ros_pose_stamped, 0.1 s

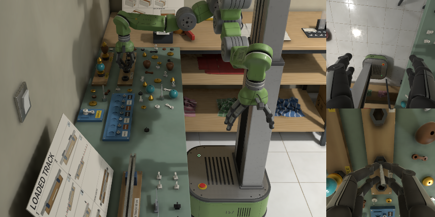R 547 -160 53, 0 0 -100, -100 1 0, 6, tips 19 -9 146, 18 13 147, -18 8 147, -18 -9 146. L 53 565 210, 0 0 -100, 100 7 0, 126, tips 18 74 147, 18 -74 147, -18 -74 147, -18 74 147. Base. Camera 343 1677 1016, 1 -83 -56, -100 0 -1
right_pose: {position: {x: 0.5465, y: -0.1602, z: 0.0529}, orientation: {x: 0.703, y: -0.711, z: 0.001, w: 0.002}}
right_gripper: {position: 0.0061}
right_thumb: {thumb_x: 0.0185, thumb_y: -0.0095, thumb_z: 0.1460}
right_index: {index_x: 0.0184, index_y: 0.0127, index_z: 0.1472}
right_middle: {middle_x: -0.0184, middle_y: 0.0084, middle_z: 0.1465}
right_ring: {ring_x: -0.0184, ring_y: -0.0091, ring_z: 0.1464}
left_pose: {position: {x: 0.0533, y: 0.5652, z: 0.2097}, orientation: {x: 0.683, y: 0.730, z: 0.001, w: 0.001}}
left_gripper: {position: 0.1261}
left_thumb: {thumb_x: 0.0184, thumb_y: 0.0740, thumb_z: 0.1466}
left_index: {index_x: 0.0184, index_y: -0.0741, index_z: 0.1465}
left_middle: {middle_x: -0.0184, middle_y: -0.0741, middle_z: 0.1465}
left_ring: {ring_x: -0.0184, ring_y: 0.0741, ring_z: 0.1465}
base: {forward: 0.0000, left: 0.0000, turn_left: 0.000}

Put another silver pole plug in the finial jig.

right_pose: {position: {x: 0.5465, y: -0.1597, z: 0.0503}, orientation: {x: 0.704, y: -0.711, z: 0.000, w: 0.000}}
right_gripper: {position: 0.0066}
right_thumb: {thumb_x: 0.0185, thumb_y: -0.0113, thumb_z: 0.1465}
right_index: {index_x: 0.0184, index_y: 0.0108, index_z: 0.1468}
right_middle: {middle_x: -0.0184, middle_y: 0.0107, middle_z: 0.1470}
right_ring: {ring_x: -0.0184, ring_y: -0.0110, ring_z: 0.1471}
left_pose: {position: {x: 0.0539, y: 0.5652, z: 0.2098}, orientation: {x: 0.683, y: 0.730, z: 0.001, w: 0.001}}
base: {forward: 0.0000, left: 0.0001, turn_left: 0.000}
